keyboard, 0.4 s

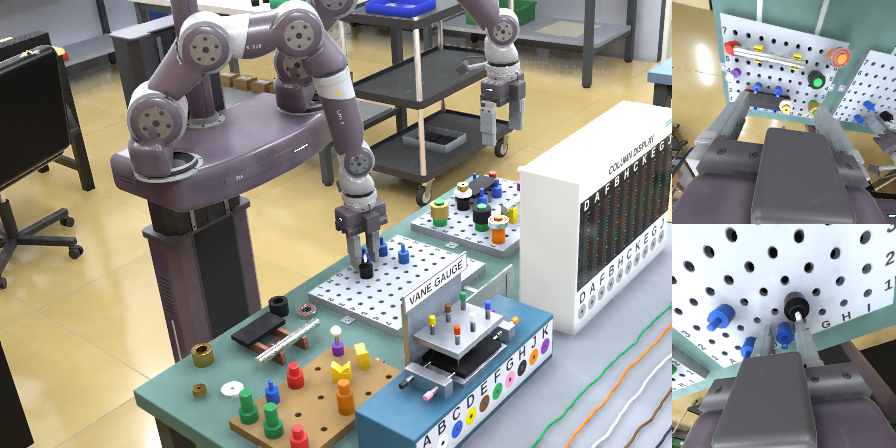R -23 854 1505, 0 100 -1, -84 -1 -54, 32. L 291 676 1684, 0 100 0, -67 0 -74, 94. Base. Camera 892, -4 46 89, 100 10 0

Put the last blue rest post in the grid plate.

R> a3 r32 s9 q1
